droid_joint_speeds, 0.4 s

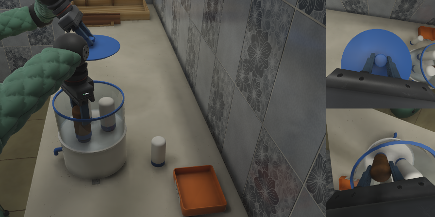R joints -62 128 77 116 -72 91 -142, 667 -225 214, 0 0 -100, -42 91 0, 47. L joints 88 40 -60 120 -110 100 60, 723 98 309, 57 -12 -81, -22 -98 -1, 33. Torso joints 481. Base. Camera 701 -983 769, 22 78 -58, 97 -25 3

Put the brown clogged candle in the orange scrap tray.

[0.35, 0.07, -0.26, -0.08, 0.23, -0.05, 0.01, 0.66, 0.00, 0.00, 0.00, 0.00, 0.00, 0.00, 0.00, 1.00, 0.000, 0.000, 0.000, 0.000]
